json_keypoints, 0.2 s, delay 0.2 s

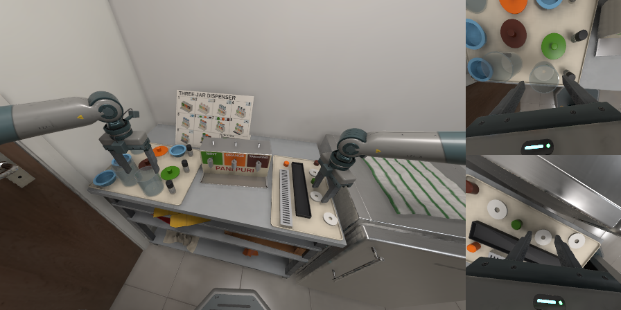R 522 -345 36, 0 0 -100, -99 -15 0, 61. L 537 371 132, 0 0 -100, 4 -100 0, 100. Base. Head 2 42. Camera 138 3 583, 74 3 -67, 4 -100 0
{"right": {"points": [522.8, -344.8, 156.2, 562.3, -338.6, 36.0, 482.2, -350.5, 36.3]}, "left": {"points": [536.4, 371.3, 252.4, 539.2, 311.4, 132.4, 534.0, 431.3, 132.4]}, "base": [0.0, 0.0, 0.000], "head": [0.036, 0.734]}

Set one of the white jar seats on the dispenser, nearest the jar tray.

{"right": {"points": [519.0, -338.2, 156.2, 559.4, -331.9, 36.3, 479.3, -343.9, 36.1]}, "left": {"points": [536.4, 371.2, 252.5, 539.2, 311.3, 132.5, 534.1, 431.1, 132.5]}, "base": [0.0, -0.2, 0.000]}
